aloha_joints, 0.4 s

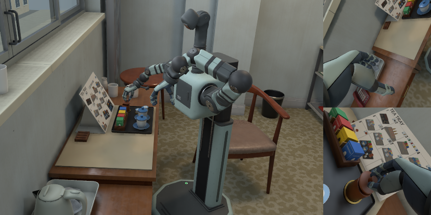R joints 100 129 59 70 31 -43 -133, 159 -667 724, 26 1 -97, 97 1 26, 10, tips 13 28 104, 20 50 105, 5 50 105, -9 36 47. L joints 157 53 74 126 68 -42 -52, 333 156 1075, -12 13 -98, -64 75 18, 70, tips 13 2 105, 17 -81 105, 3 -81 105, -11 -81 102. Torso joints 629. Base. Camera 1013 1326 1678, -45 -79 -42, -88 48 4
[2.745, 0.918, 1.286, 2.203, 1.179, -0.733, -0.899, 0.87, 0.013, 0.002, 0.105, 0.017, -0.081, 0.105, 0.003, -0.081, 0.105, -0.011, -0.081, 0.102, 1.753, 2.244, 1.031, 1.225, 0.543, -0.744, -2.314, 0.12, 0.013, 0.028, 0.104, 0.020, 0.050, 0.105, 0.005, 0.050, 0.105, -0.009, 0.036, 0.047, 0.629, 0.000, 0.000, 0.000]

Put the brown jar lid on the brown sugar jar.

[2.746, 0.918, 1.286, 2.203, 1.179, -0.733, -0.899, 0.88, 0.012, 0.003, 0.105, 0.017, -0.081, 0.105, 0.004, -0.081, 0.105, -0.010, -0.081, 0.102, 1.753, 2.250, 1.032, 1.237, 0.542, -0.734, -2.313, 0.00, 0.013, 0.034, 0.102, 0.019, 0.048, 0.105, 0.005, 0.045, 0.104, -0.009, 0.036, 0.047, 0.629, 0.000, 0.000, 0.000]
